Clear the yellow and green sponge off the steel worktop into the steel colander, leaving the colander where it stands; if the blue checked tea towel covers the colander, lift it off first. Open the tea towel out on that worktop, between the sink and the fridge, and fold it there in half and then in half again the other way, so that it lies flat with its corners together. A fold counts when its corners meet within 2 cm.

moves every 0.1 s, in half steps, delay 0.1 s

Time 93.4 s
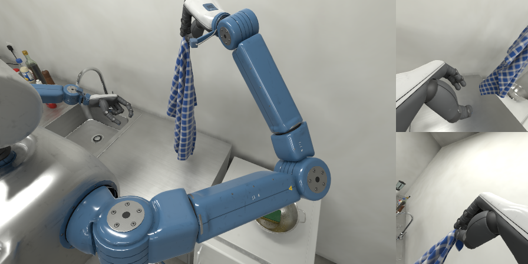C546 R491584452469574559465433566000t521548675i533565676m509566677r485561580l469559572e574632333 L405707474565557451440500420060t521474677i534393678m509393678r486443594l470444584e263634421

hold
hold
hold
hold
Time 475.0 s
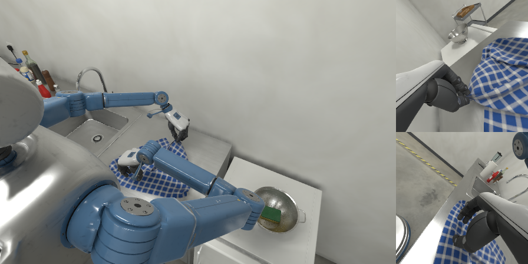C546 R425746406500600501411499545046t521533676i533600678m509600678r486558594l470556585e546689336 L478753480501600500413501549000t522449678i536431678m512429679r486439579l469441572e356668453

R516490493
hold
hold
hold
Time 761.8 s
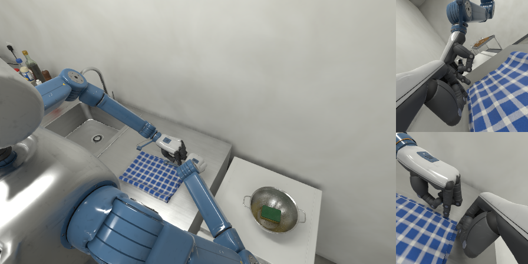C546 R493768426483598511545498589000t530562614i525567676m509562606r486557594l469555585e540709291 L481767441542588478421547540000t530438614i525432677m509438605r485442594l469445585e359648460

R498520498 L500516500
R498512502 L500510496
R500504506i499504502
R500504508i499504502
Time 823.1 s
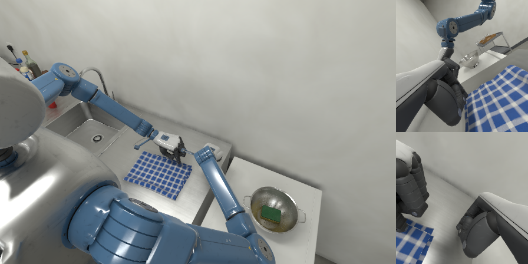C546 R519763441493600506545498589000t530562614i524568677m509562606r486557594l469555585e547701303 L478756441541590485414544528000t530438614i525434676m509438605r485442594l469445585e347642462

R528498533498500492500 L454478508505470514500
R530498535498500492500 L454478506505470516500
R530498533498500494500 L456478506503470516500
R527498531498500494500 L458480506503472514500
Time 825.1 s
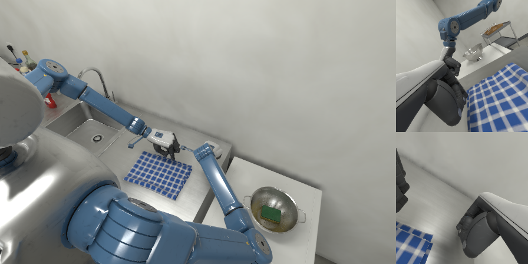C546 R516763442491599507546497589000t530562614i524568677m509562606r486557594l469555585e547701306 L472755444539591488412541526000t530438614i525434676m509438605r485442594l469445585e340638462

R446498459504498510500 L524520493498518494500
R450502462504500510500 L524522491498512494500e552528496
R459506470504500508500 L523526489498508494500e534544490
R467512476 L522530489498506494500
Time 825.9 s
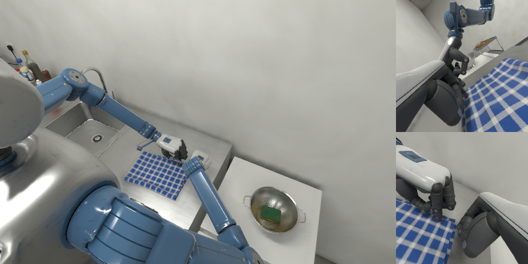C546 R499767430483598512545497589000t530562614i524568677m509562606r486557594l469555585e542707293 L483766441544587477422550539000t530438614i525434676m509438605r485442594l469445585e360648460

R490514494 L500512498
R496514498 L498510498
R498514498500500502500e500498508
R500508500
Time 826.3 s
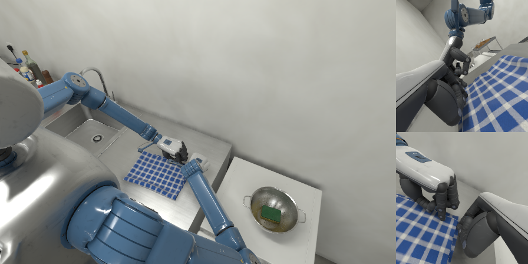C546 R497771429483598512545497589000t530562614i524568677m509562606r486557594l469555585e541708292 L483768441545586477423550540000t530438614i525434676m509438605r485442594l469445585e360652459

R500504504500500500500 Li500498501
R500504506
R500502506i500503501 Li500497501
R502502506
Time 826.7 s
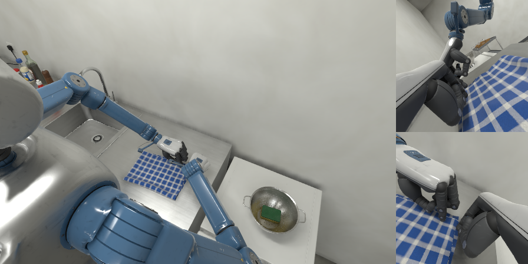C546 R498771430483598512545497589000t530562614i525565676m509562606r486557594l469555585e541708293 L483768441545586477423550539000t530438614i525432677m509438605r485442594l469445585e360652459

R502502508i499505502
R502502508i499506502 Li499499500
R500502506i498507502
R500502504
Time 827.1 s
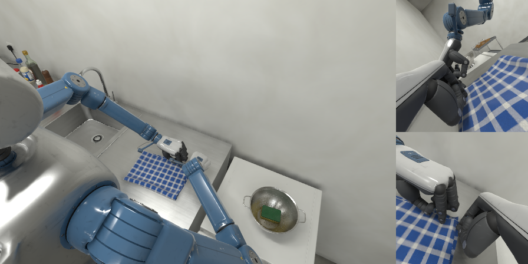C546 R498771432482598512545497589000t530562614i525566676m509562606r486557594l469555585e541708294 L483768441545586477423550539000t530438614i524431677m509438605r485442594l469445585e360652459

Li499500500
Ri499507502 Li500501500
hold
Ri498508502
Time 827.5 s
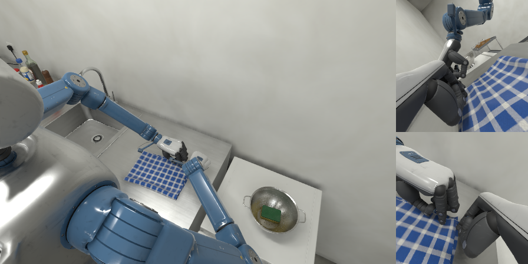C546 R498771433482598512545497589000t530562614i525566676m509562606r486557594l469555585e540708295 L483768441545586477423550539000t530438614i524431677m509438605r485442594l469445585e360652459

R500498498
R502494498i498509503
R502488500i498509503
R500484502i499505501
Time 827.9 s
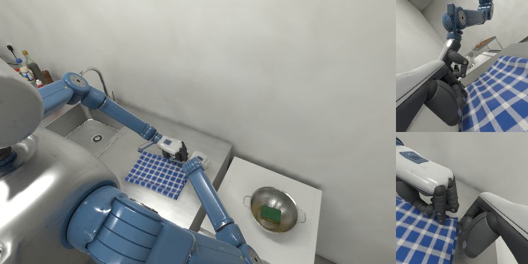C546 R498771433483598512545497589000t530562614i524570677m509562606r486557594l469555585e541708295 L483768441545586477423550539000t530438614i524432677m509438605r485442594l469445585e360652459

R500486508i500497499
R501488518
R503488526i501495499 L498500498
R503490526
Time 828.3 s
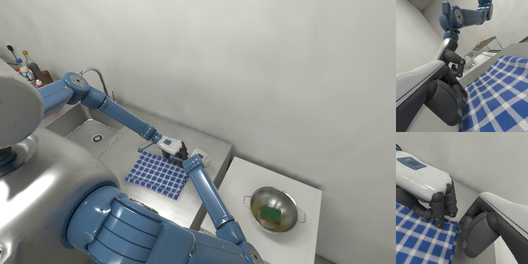C546 R499768436483598512545497589000t530562614i524570677m509562606r486557594l469555585e541708297 L483768441545587477423550539000t530438614i524432677m509438605r485442594l469445585e360652459

R501492518
hold
hold
hold
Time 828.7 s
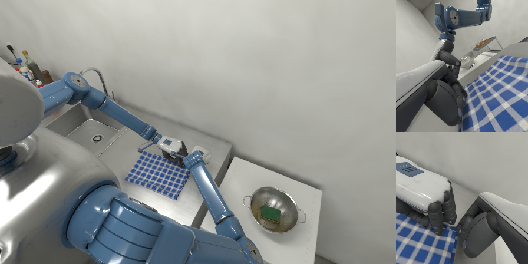C546 R499767439482598511545498589000t530562614i525566676m509562606r486557594l469555585e540708301 L483768441545586477423550539000t530438614i524432677m509438605r485442594l469445585e360652459

R494502504 Li500501500
R491508512
R491512512
R494512506
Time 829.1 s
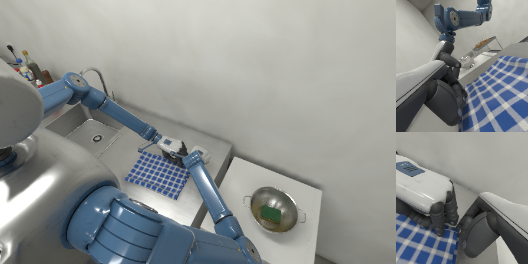C546 R499769441483598511545498589000t530562614i525566676m509562606r486557594l469555585e539709302 L483768441545586477423550539000t530438614i524432677m509438605r485442594l469445585e360652459

R496510500
R498510498
R500506498
R500502498
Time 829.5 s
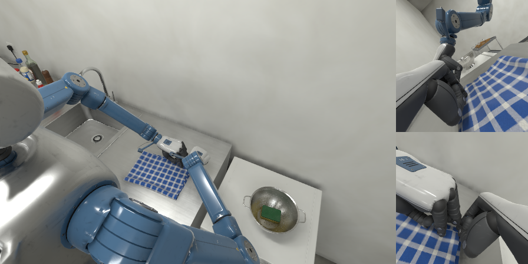C546 R498771441483598512545497589000t530562614i525566676m509562606r486557594l469555585e538710302 L483768441545586477423550539000t530438614i524432677m509438605r485442594l469445585e360652459

Ri499502501
Ri499503501 Li500501499
hold
R500502494i499503501
R500502492 Li500502499
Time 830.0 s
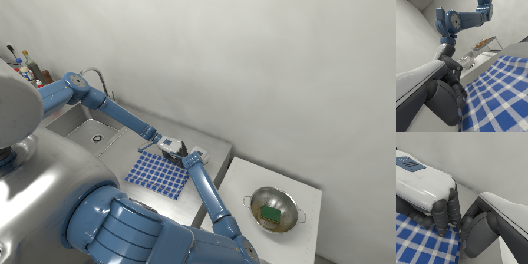C546 R498771441482598512545497589000t530562614i525566676m509562606r486557594l469555585e538710302 L483768441545586477423550539000t530438614i524432676m509438605r485442594l469445585e360652459

R500502492i499503501 Li500504499
R500502492 Li501506498
R500502490 Li501507497
R500504490 Li502509496
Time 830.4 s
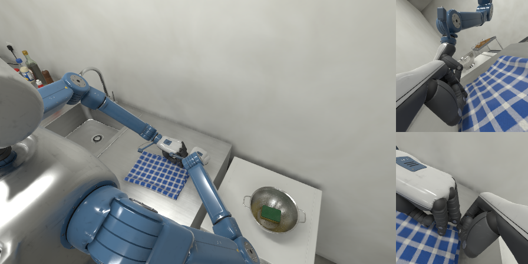C546 R498771440483598512545497589000t530562614i524569677m509562606r486557594l469555585e538710301 L483768441545586477423550539000t530438614i525434676m509438605r485442594l469445585e360652459

R500504490 Li502510496
Li502509496
R498504494 Li501509497
hold
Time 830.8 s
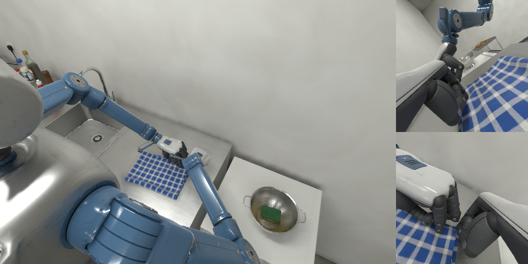C546 R498771439483598512545497589000t530562614i524569677m509562606r486557594l469555585e538710300 L483768441545586477423550539000t530438614i526441673m509438605r485442594l469445585e360652459

hold
hold
Li501505497
Ri500501500 Li501504498
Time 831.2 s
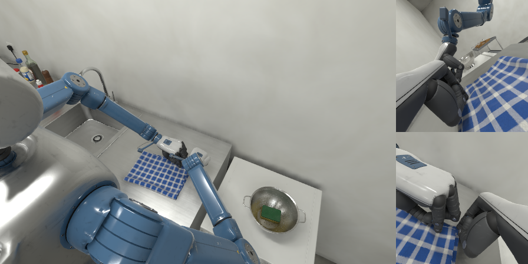C546 R498771439483598512545497589000t530562614i524569677m509562606r486557594l469555585e538710300 L483768441545586477423550539000t530439614i526442673m509438605r485442594l469445585e360652459

R498504494i500501500
Ri500501500 Li500501500
R498504492i500499500
Ri500498500e506496504 L498500498
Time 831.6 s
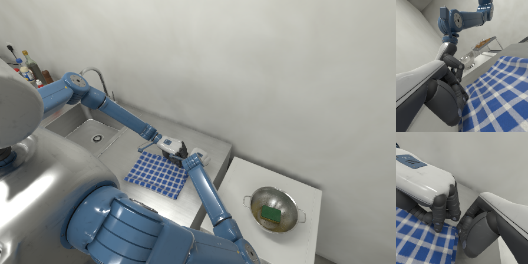C546 R498771439483598512545497589000t530562614i524569677m509562606r486557594l469555585e538710300 L483768441545586477423550539000t530438614i526441673m509438605r485442594l469445585e360652459

R500504494i500499500 L500494498i500501499
Ri500501500 L500488498i500501499
L500484500i499498500
R498502496 L498480500t500498499i499495502
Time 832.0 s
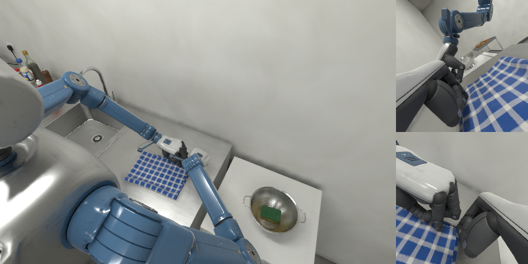C546 R498771438483598512545497589000t530562614i525566676m509562606r486557594l469555585e539709300 L483767441545587477423550539000t530439615i526438675m509438605r485442594l469445585e360651459

L490472502i499493502
Ri499504501 L484466505
R498500496 L478464507500496502500i500497501
Ri499505502 L476468505500492504500
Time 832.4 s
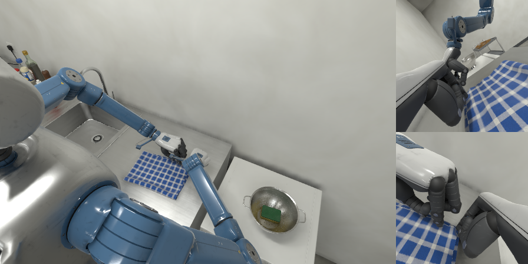C546 R498771438483598512545497589000t530562614i525565676m509562606r486557594l469555585e539709300 L481760442545587478422550539000t530438614i525435676m509438605r485442594l469445585e355645461

L472472503500484508500
Ri499506502 L470476503501476512500
L466478502503470514500i499498501
L464478502505470516500
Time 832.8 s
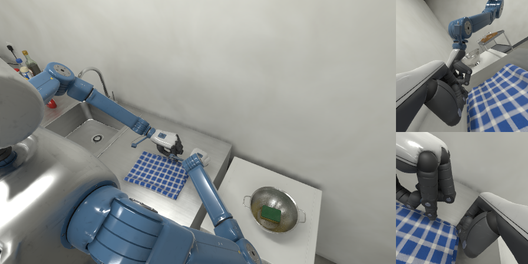C546 R498771438482598512545497589000t530562614i525567677m509562606r486557594l469555585e539709300 L475756444541590485414544528000t530438614i525434676m509438605r485442594l469445585e347642462

L464478502505470516500
Ri499504501 L464478502503468514500
L466480502503470514500
L468482504505474512500
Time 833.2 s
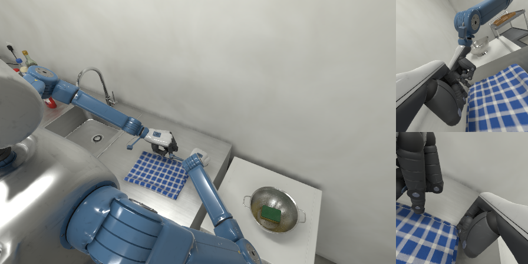C546 R498771438483598512545497589000t530562614i524568677m509562606r486557594l469555585e539709300 L466752445531595496405531505000t530437614i524432677m509438605r485442594l469445585e325647458

L478484501504480510500
L484490499502486506500
L494494498
L498498498500498502500
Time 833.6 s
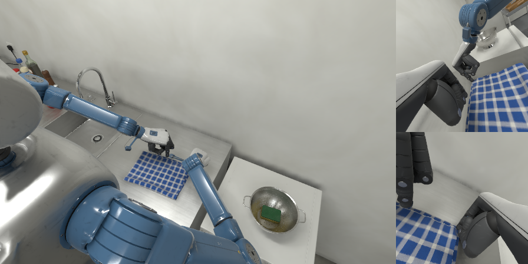C546 R498771438483598512545497589000t530562614i524567677m509562606r486557594l469555585e539709300 L462749446526596501404526495000t530437614i524432677m509438605r485442594l469445585e319651455

L500498498
Ri499505502
hold
R498496496
